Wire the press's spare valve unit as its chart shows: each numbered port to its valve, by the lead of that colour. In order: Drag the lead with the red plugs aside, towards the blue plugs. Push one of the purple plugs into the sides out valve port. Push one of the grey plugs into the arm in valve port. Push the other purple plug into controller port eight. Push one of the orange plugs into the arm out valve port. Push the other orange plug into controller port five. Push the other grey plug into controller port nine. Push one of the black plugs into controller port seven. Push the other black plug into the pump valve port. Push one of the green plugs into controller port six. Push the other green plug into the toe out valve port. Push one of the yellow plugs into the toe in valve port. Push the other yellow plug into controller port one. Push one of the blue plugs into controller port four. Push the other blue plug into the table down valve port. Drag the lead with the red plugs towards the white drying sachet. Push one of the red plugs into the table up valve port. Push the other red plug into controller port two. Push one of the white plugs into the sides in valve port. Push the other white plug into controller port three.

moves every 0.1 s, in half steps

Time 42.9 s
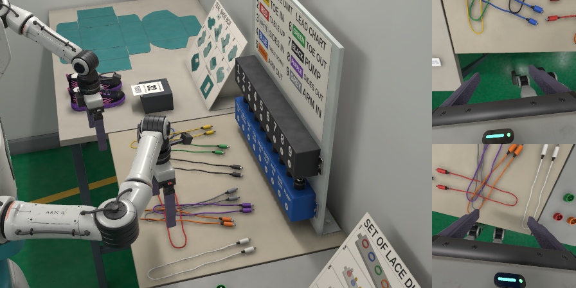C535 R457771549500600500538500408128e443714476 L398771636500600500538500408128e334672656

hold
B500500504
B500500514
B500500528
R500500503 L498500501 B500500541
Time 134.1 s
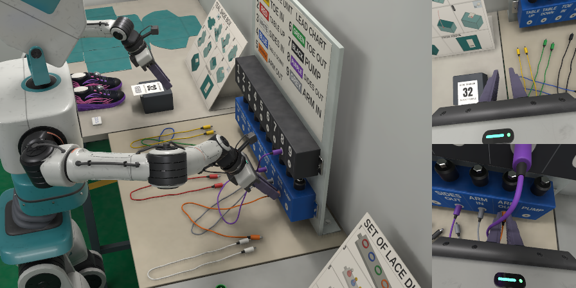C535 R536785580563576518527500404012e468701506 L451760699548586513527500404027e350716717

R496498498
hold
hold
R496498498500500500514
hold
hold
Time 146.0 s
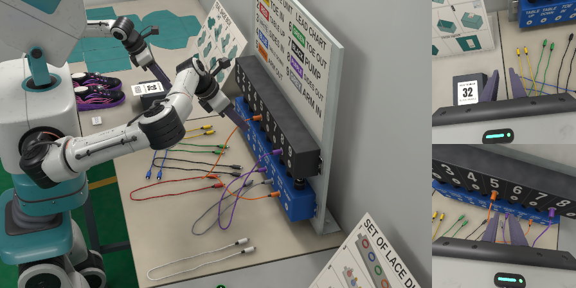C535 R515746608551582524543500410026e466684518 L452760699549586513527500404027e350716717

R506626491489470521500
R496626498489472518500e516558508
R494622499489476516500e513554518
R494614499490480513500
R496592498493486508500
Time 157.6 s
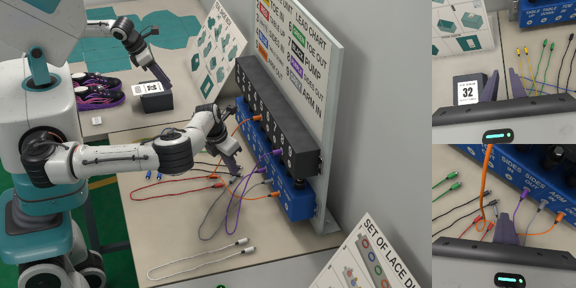C535 R507784606528593524565500424000e471701519 L451760699548586513527500404027e350716717

hold
R506480501502506496526
R514462502507514492500
R525472503510524487500
R535492503513532480500
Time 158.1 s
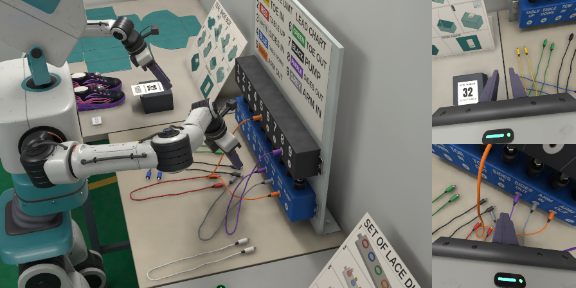C535 R510778606536590525557500418000e470699518 L451760699549586513527500404027e350716717

R538502504513536478500
R538502501510536477500
R533502500509532478500
R527500499505528481500
R516500501504516489500
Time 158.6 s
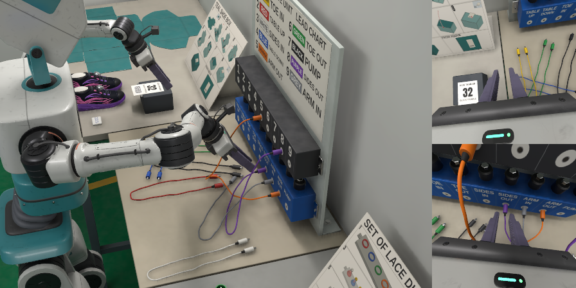C535 R520779607561577517527500404026e471701525 L451760699548586513527500404027e350716717

R506500501502506496500
hold
hold
R515512504
R528524507
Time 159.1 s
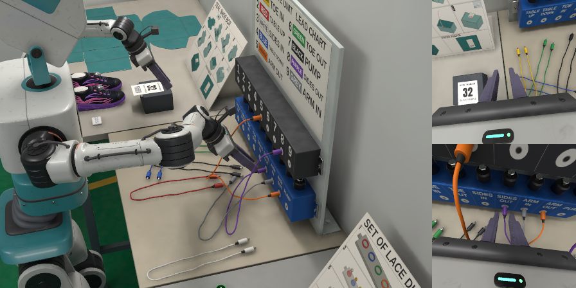C535 R523781607562577516526500403026e471702526 L451760699549586513527500404027e350716717

R533528507
R530524507
R516514505
R506504501502500499474
hold
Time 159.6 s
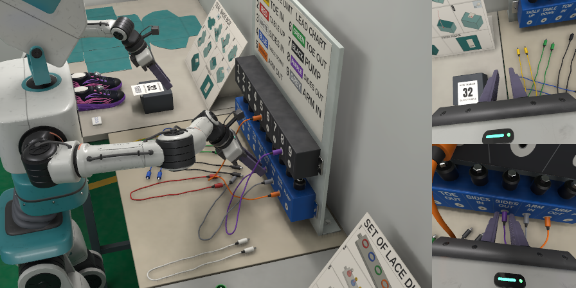C535 R528785609562577517526500403026e471706529 L451760699548586513527500404027e350716717

R499500498500500500500
hold
R500500500
hold
hold
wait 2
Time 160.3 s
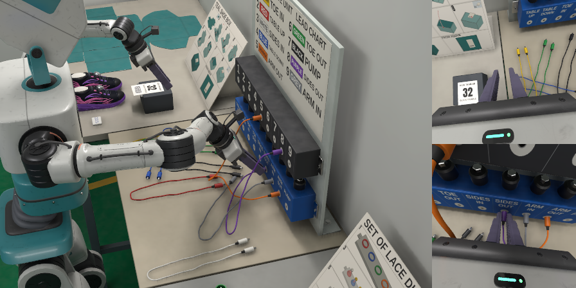C535 R528785608562577517526500403013e471706529 L451760699548586513527500404027e350716717

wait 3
R504500502
R510500503500500497500
R516500505
R525498506501500494500
R522500506
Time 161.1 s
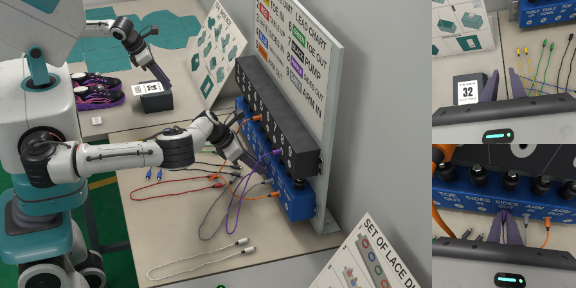C535 R528785609562576516526500403013e471706530 L451760699549586513527500404027e350716717

hold
R522500506
hold
hold
R508500501502498499500
R497500500501498502500
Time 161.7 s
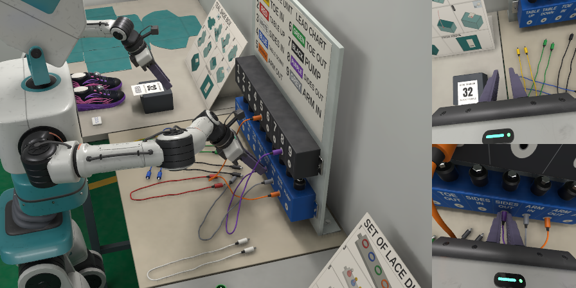C535 R528785609562577516526500403013e471706529 L451760699549586513527500404027e350716717

R494500499
hold
hold
hold
R494500499500500500513
hold
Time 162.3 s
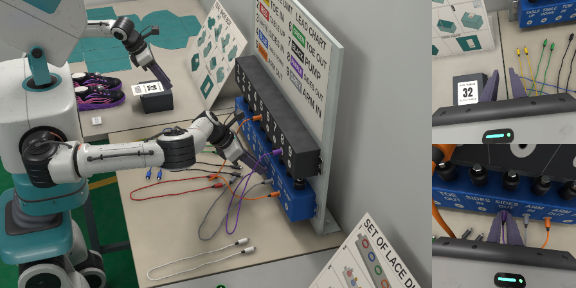C535 R528785609562576517526500404013e471706529 L452760699548586513527500404027e350716717

hold
hold
hold
hold
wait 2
R486480495
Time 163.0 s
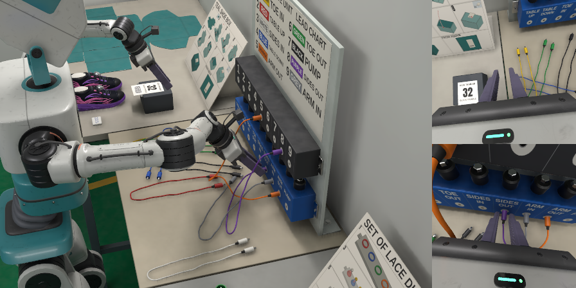C535 R528785609562577517526500404026e471706528 L451760699548586513527500404027e350716717

R468460491498498501500
R457458493498490507500
R452472494495480514500
R451488495491468522500
R453502498489460526500
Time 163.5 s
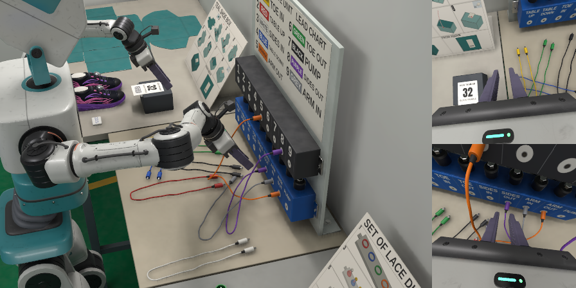C535 R518777607554581521537500407026e470699520 L451760699549586513527500404027e350716717

R458508504488458524500
R466510511489456518500
R473514521490456513500
R481518527492456509500
R485528529495460506500
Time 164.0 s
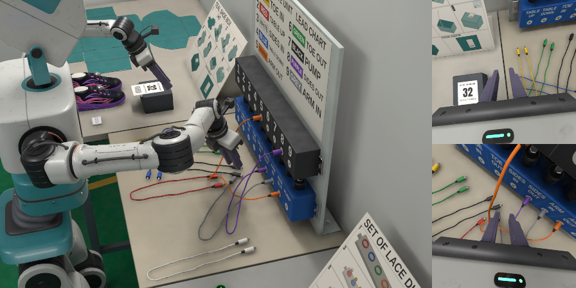C535 R508780610529591529571500430026e471701520 L451760699548586513527500404027e350716717

R490538523497468502500
R494546512498482501500
R497544502
R500528500
hold
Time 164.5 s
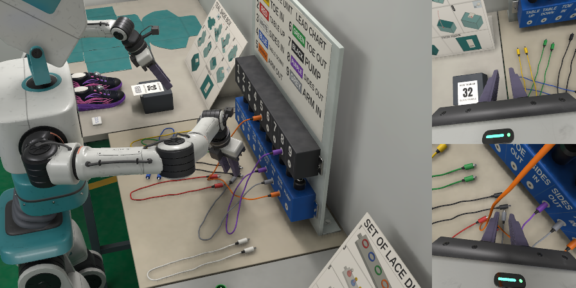C535 R506790613520593531583500445026e471708523 L452760699548586513527500404027e350716717

hold
hold
R500518500500498500500
R500536500
R500542500500496500500e500516507
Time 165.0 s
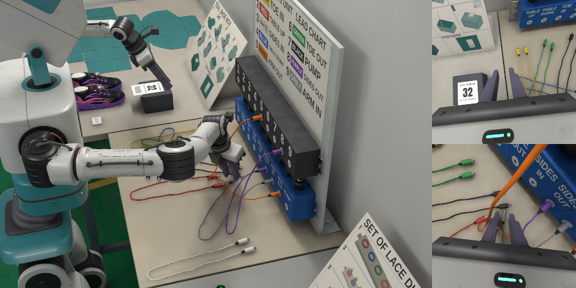C535 R506796613520593532584500446026e472710523 L452760699548586513527500404027e350716717

R502536499
R500522500
hold
R500502500
hold
R500502500500500500474
hold
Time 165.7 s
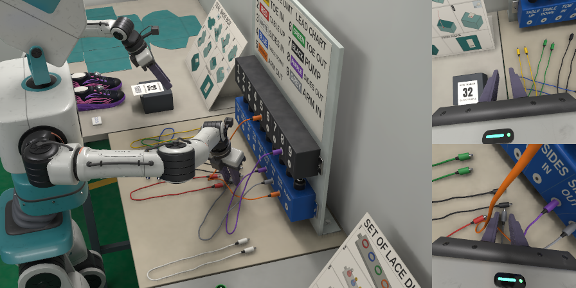C535 R506799613520593532585500447025e472712524 L451760699549586513527500404027e350716717

hold
hold
hold
hold
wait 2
R500474497
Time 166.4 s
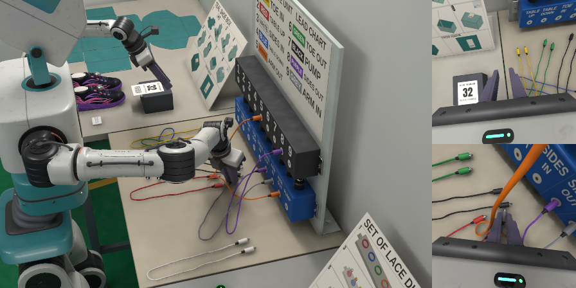C535 R506799613520593532585500447012e472712524 L451760699549586513527500404027e350716717

R501446494
R501426492500506500500
R498420487500512500500
R497416480498522501500
R495414474498528501500
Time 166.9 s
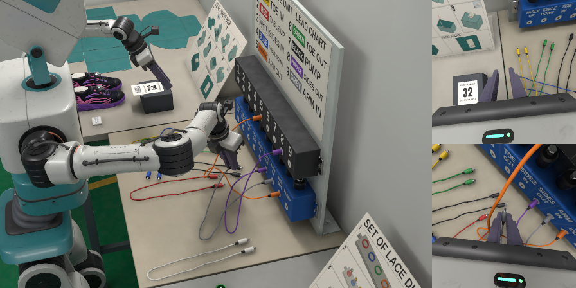C535 R506780610523593530579500439012e471701519 L452760699549586513527500404027e350716717

R492414473500532500500
R491416472500534500500e485442486
R493428475498528501500
R495446481498522501500
R497472490
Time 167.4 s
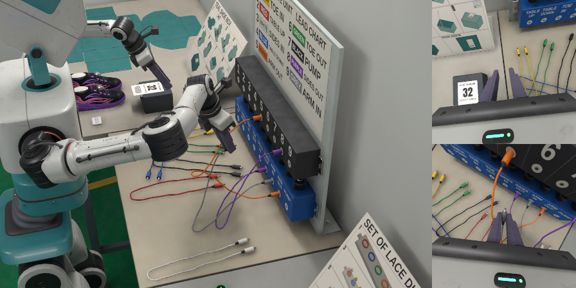C535 R504759603530593522559500420012e467688515 L451760699548586513527500404027e350716717

R499492496
hold
R501500502
hold
hold
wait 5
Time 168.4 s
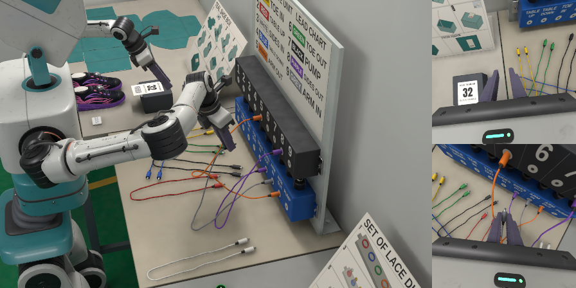C535 R504758603530593522559500419012e467687515 L451760699548586513527500404027e350716717

R500500500500502500500
hold
R500500500500500500500
hold
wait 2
R500468497
